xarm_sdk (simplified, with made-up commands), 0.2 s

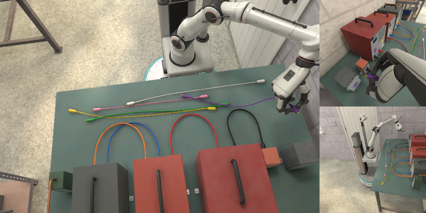R 649 364 1062, 48 32 -82, 22 -94 -24, 1, tips 25 50 155, 27 80 157, 9 64 89, -14 61 79, -31 59 72. Base. Camera 963 -173 2021, -40 -1 -92, 13 99 -7
arm.set_servo_cartesian([649.3, 363.7, 1062.4, -163.6, -31.8, 4.5])
arm.set_gripper_position(7)
arm.move_thumb(24.9, 49.6, 154.6)
arm.move_index(27.1, 79.9, 157.1)
arm.move_middle(9.3, 64.0, 89.1)
arm.move_ring(-14.3, 61.2, 79.2)
arm.move_little(-31.2, 59.5, 71.8)
base.move(0.0, 0.0, 0.0)

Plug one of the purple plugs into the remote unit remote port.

arm.set_servo_cartesian([657.0, 377.8, 1013.3, -161.8, -31.5, 0.3])
arm.set_gripper_position(0)
arm.move_thumb(25.8, 62.4, 148.7)
arm.move_index(28.7, 67.2, 150.0)
arm.move_middle(9.3, 63.4, 89.5)
arm.move_ring(-14.5, 61.6, 78.9)
arm.move_little(-30.6, 59.4, 71.8)
base.move(0.2, -0.1, 0.0)
